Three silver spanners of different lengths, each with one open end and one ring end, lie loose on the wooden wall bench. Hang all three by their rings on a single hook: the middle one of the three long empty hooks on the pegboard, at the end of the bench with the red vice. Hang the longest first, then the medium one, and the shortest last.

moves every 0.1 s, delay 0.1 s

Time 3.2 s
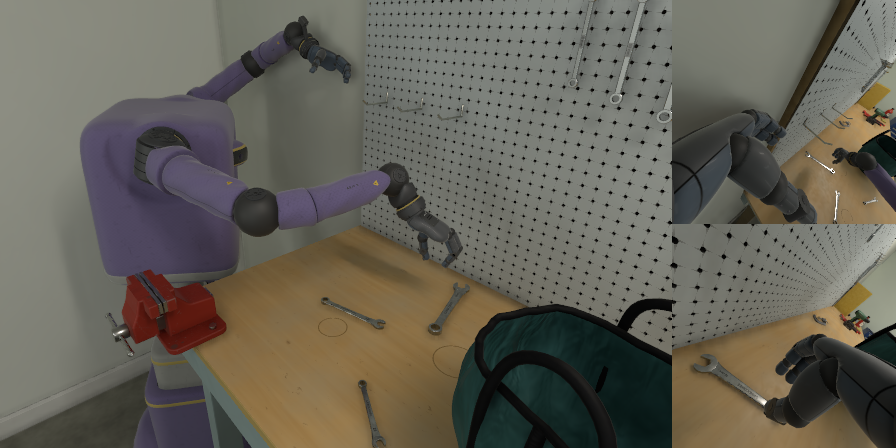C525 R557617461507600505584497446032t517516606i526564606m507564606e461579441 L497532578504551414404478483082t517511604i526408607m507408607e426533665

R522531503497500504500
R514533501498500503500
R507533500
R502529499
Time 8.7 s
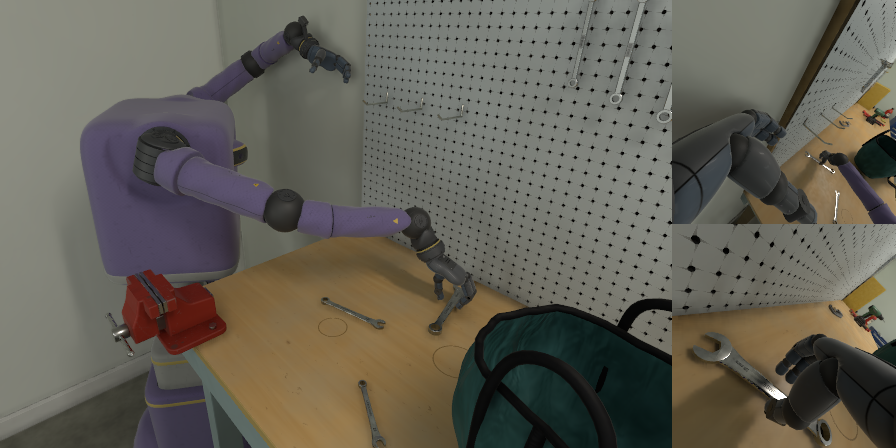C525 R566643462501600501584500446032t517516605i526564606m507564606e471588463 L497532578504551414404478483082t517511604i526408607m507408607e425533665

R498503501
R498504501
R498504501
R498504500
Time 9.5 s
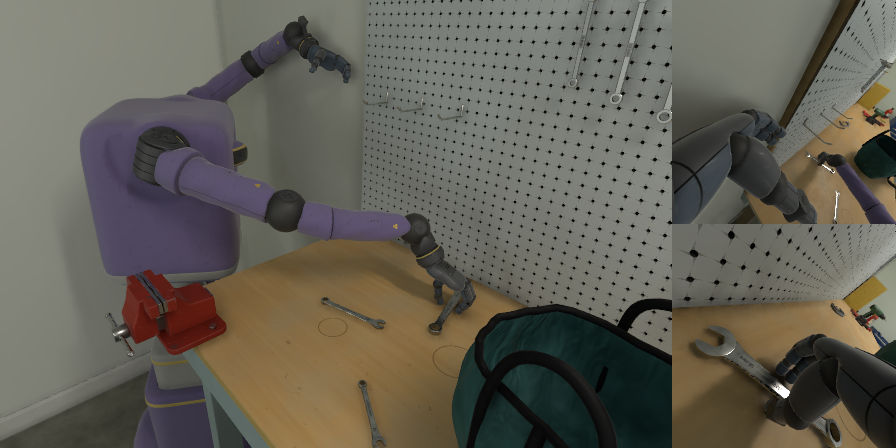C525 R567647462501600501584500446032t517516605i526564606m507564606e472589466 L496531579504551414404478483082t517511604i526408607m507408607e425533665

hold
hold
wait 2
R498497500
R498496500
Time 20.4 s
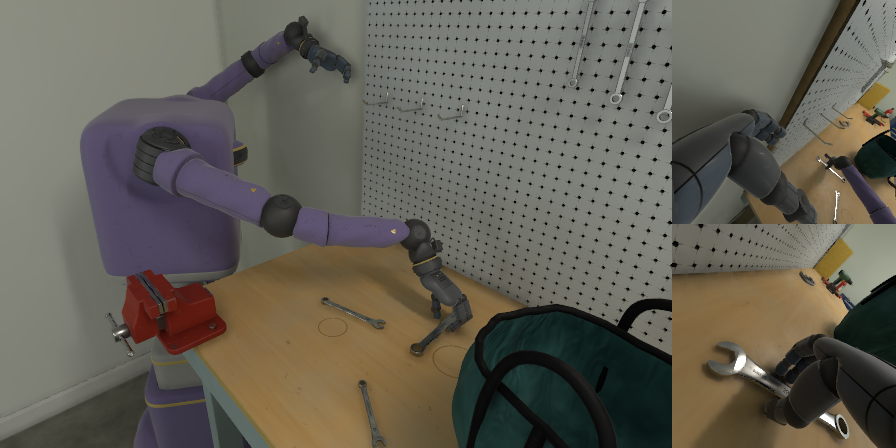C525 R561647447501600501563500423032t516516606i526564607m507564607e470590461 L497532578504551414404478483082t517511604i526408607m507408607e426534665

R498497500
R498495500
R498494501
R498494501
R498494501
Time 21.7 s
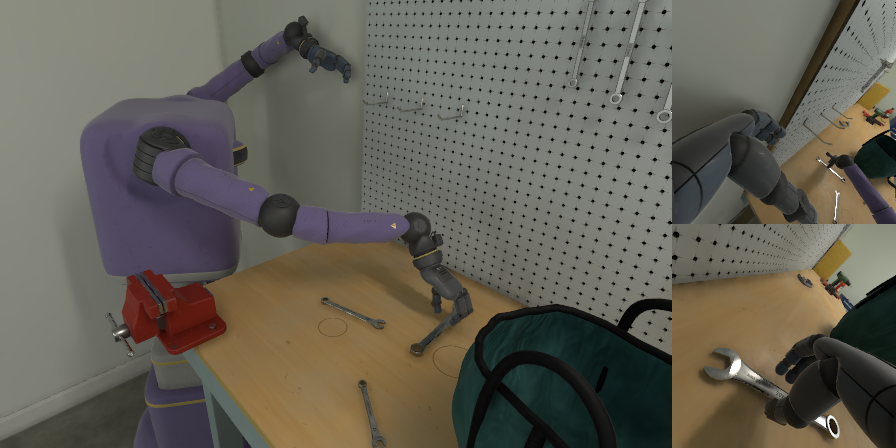C525 R561643447501600500563500423032t516516606i526564607m507564607e469589459 L497532578504551414404478483082t517511604i526408607m507408607e425533665

R498499500500498500500
R498500500500495500500
R498502500500493500500
R498503501500492500500
R498504501500493500500
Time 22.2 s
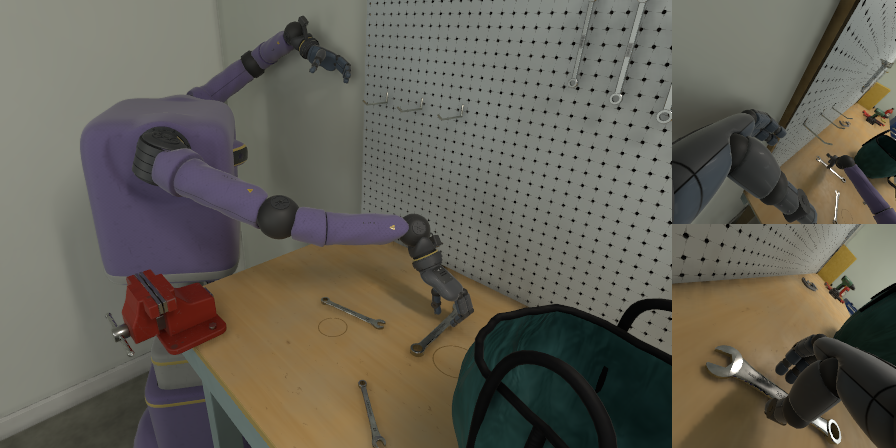C525 R561644447501600501568500427032t516516606i526564607m507564607e468589457 L497532578504551414404478483082t517511604i526408607m507408607e425533665

R498503500500496500500
R498503500500498500500
R498504501
R498504501
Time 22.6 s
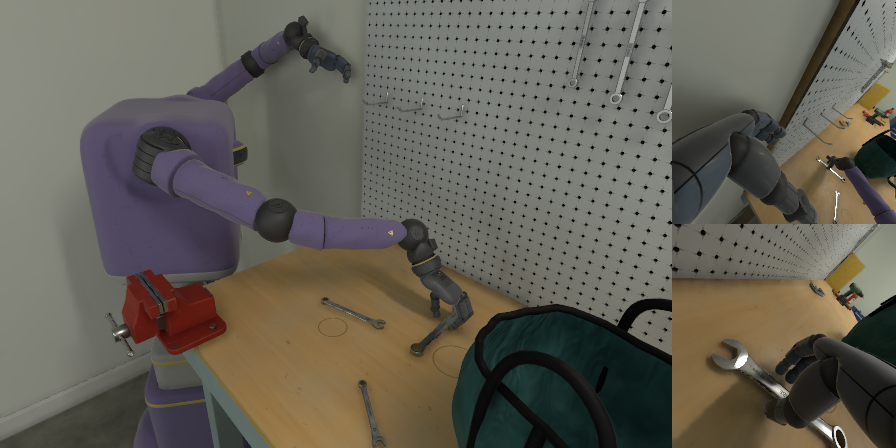C525 R561646447500600501573500432032t516516606i526564607m507564607e467591456 L497532578504551414404478483082t517511604i526408607m507408607e425533665

R498503500
R498498501
hold
R498498500
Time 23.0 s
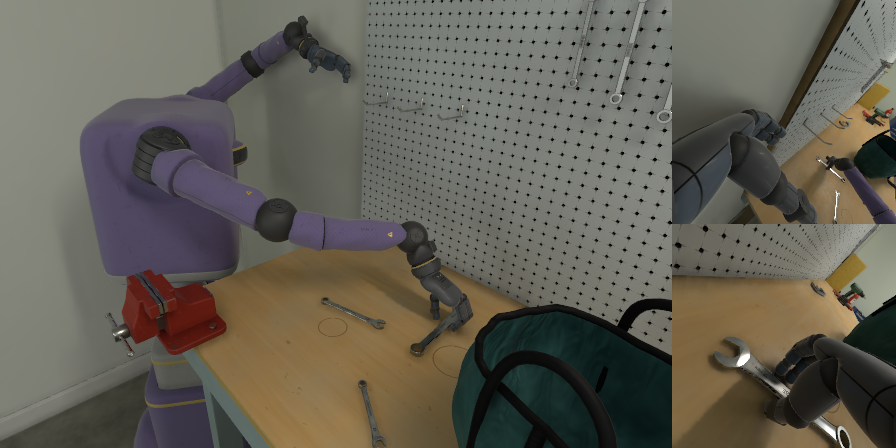C525 R561647447500600501573500432032t517516606i526564607m507564607e468591457 L496532579504551414404478483082t517511604i526408607m507408607e426533665

hold
hold
hold
R497498498t500505500i500495500m500495500
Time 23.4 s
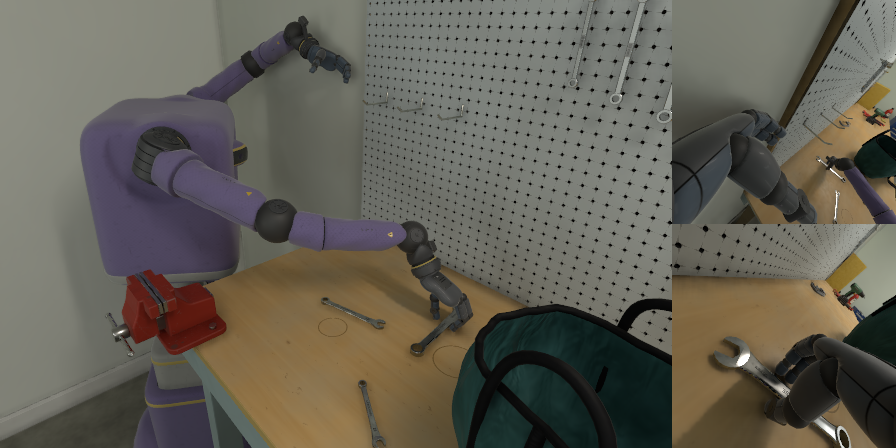C525 R561647447500600501573500432032t517516606i526564607m507564607e467591457 L497532578504551414404478483082t517511604i526408607m507408607e426533665

R496498496
R496499497t500505500i500495500m500495500
Rt500504500i500495500m500495500
Rt500504500i500495500m500495500
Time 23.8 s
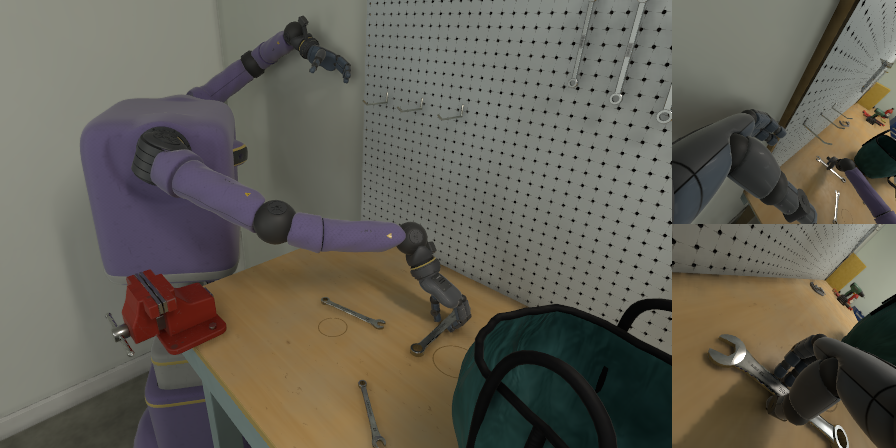C525 R560647446500600501573500432023t517521606i526559607m507559607e467591455 L497532578504551414404478483082t517511604i526408607m507408607e425533665

Rt500504500i500495500m500495500
R499500501t500505500i500501500m500495500
Rt500505500i500502500m500495500
R498501500t500501500m500494500
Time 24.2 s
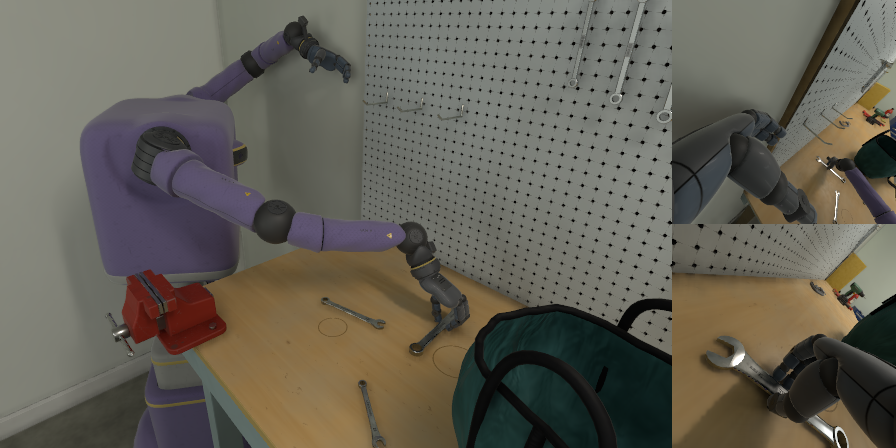C525 R560647446500600501573500432016t516523606i526555607m507555607e467591456 L497532579504551414404478483082t517511604i526408607m507408607e426533665

Rt501503500i500499500m500499500
Rt501509498i500495498m500497499
hold
Rt501510498i500494498m500496499
hold
hold
R498499500
R498497500
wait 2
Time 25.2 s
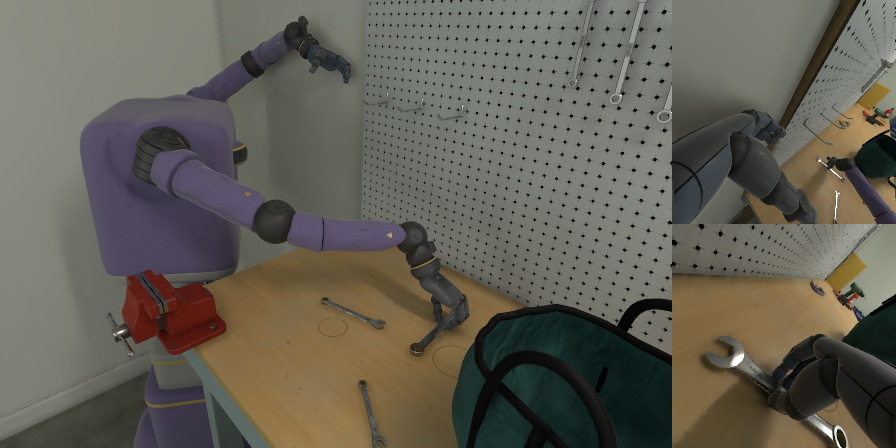C525 R560646446500600501573500432013t516525606i526553607m507553607e467591455 L497532579504551414404478483082t517511604i526408607m507408607e426534665

Rt501507498m500498499
Rt501506498i500496498m500498499
Rt501506498i500496498
Rt501506498i500495499m500498500
Rt501507498i500495499
R498502500t501508497i500495498
R498505500t501509497i500494497m500498499
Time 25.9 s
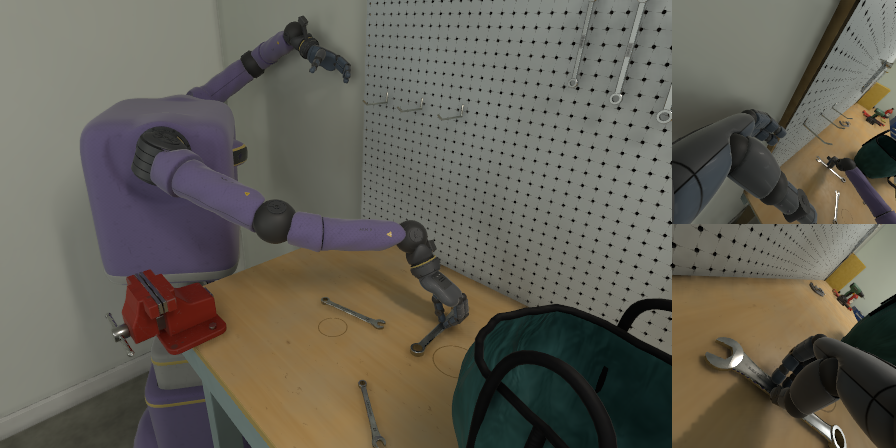C525 R560646446501600501573500432003t517531605i526549606m507549606e467591455 L497532579504551414404478483082t517511604i526408607m507408607e426534665

Rt501510496i500494497m500498499
Rt501512496i500493497
hold
Rt501513496i500492497m500497499
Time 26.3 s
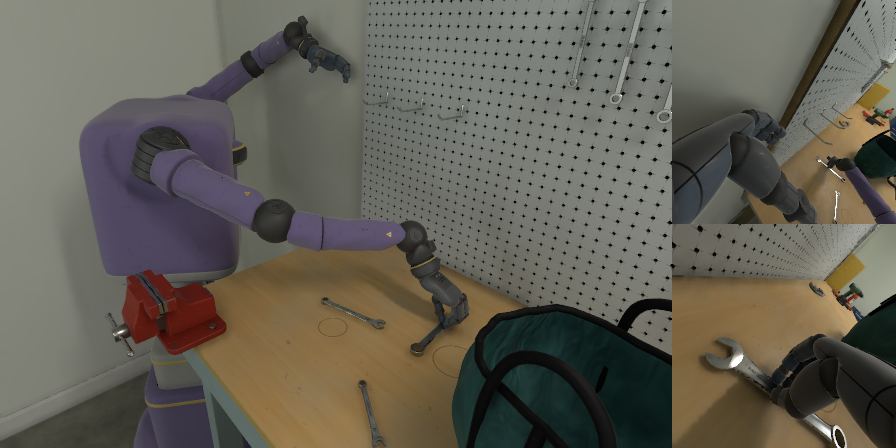C525 R560646446501600501573500432003t517531605i526549605m507549605e467591456 L496532579504551414404478483082t517511604i526408607m507408607e426534665

Rt501514495i500491496m500496499
Rt502515495
Rt502516494i500490495
hold
Rt502518493i500489495m500495498
hold
Rt502520492i500488494m500494498
hold
Rt502521490i500486493m500493497
hold
Rt503523489i500485492
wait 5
R498502500
R498500500
R498497500
R498492500
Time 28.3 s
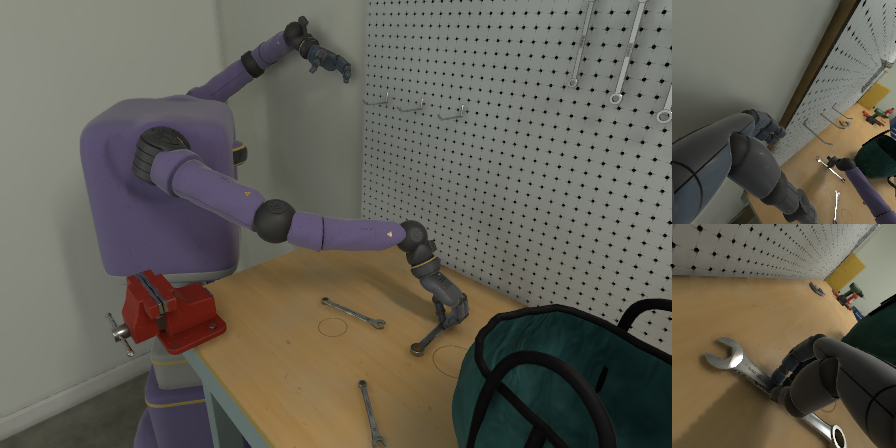C525 R560646446501600501573500432002t517532605i526549606m507549606e467591456 L497532579504551414404478483082t517511604i526408607m507408607e426534665

R498484501
R497477502500499499500
R494470504498495498500
R491467507496492496500
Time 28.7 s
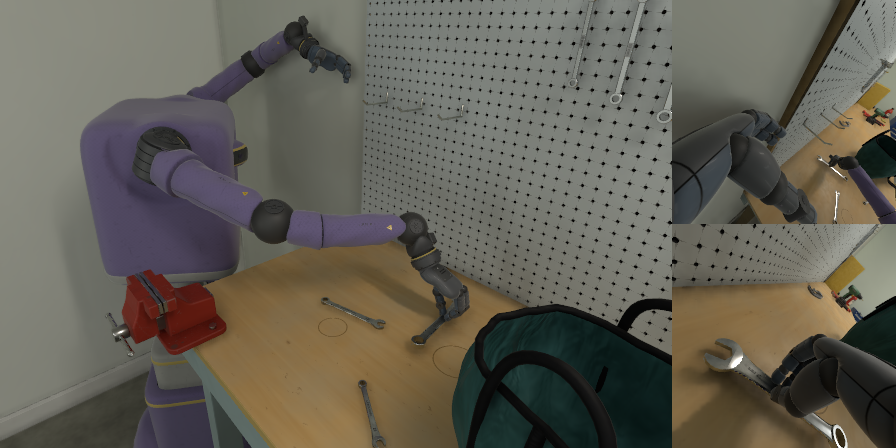C525 R560640446501600500574499433002t517532605i526549606m507549606e466589453 L497532578504551414404478483082t517511604i526408607m507408607e425533665

R487472510494488494500
R483479512493484493500
R482481514492483493500
R482481515492482493500
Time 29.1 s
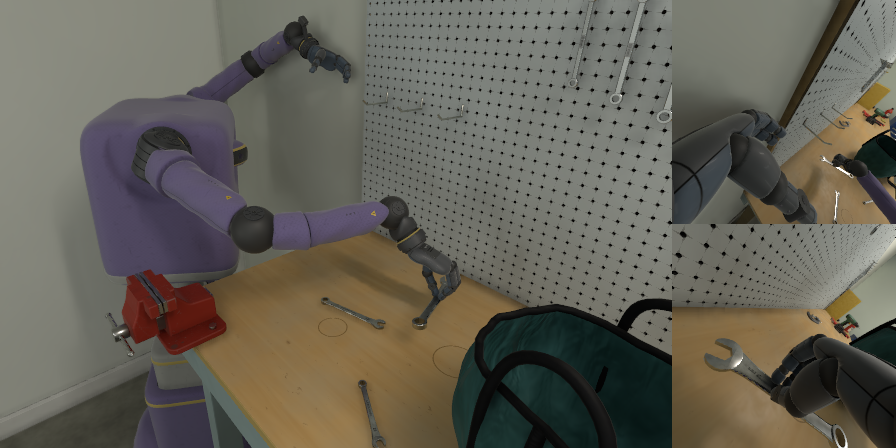C525 R554629450511599492585486449002t517532605i526549606m507549606e459588441 L497532578504551414404478483082t517511604i526408607m507408607e425533665

R482482515492482493500
R481482514492483493500
R482481515493483493500e483490482
R483481514493483492500e483489483
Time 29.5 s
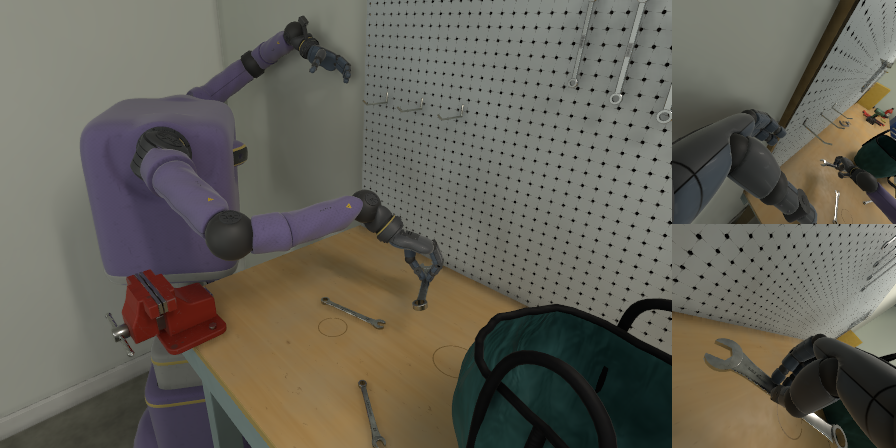C525 R547622456524596485593472475002t517532605i526549606m507549606e449586430 L497532578504551414404478483082t517511604i526408607m507408607e426534665

R482481514492482492500
R481482514492483493500
R482482513492483493500
R483482513492483493500
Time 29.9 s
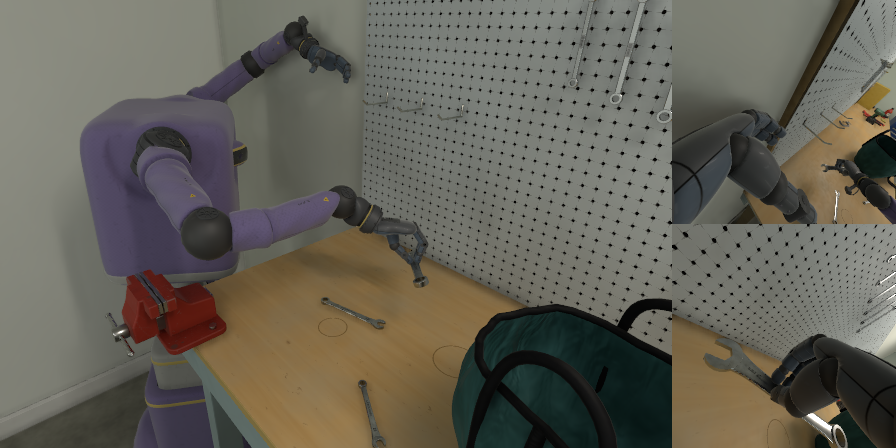C525 R540614462540590482592460503002t517532605i526549606m507549606e442581423 L497532578504551414404478483082t517511604i526408607m507408607e426534665

R482482513492483492500
R482482513492483492500
R482482513492483493500
R482482513492483493500
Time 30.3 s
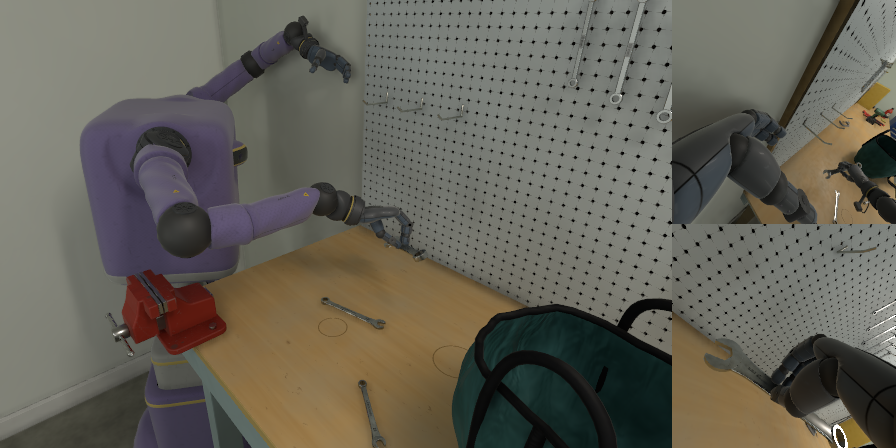C525 R534607467554582484582452531002t517532605i526549606m507549606e434577418 L497532578504551414404478483082t517511604i526408607m507408607e426534665

R482481513492482493500
R482481513492482493500
R482482513492483492500
R482482513492483492500
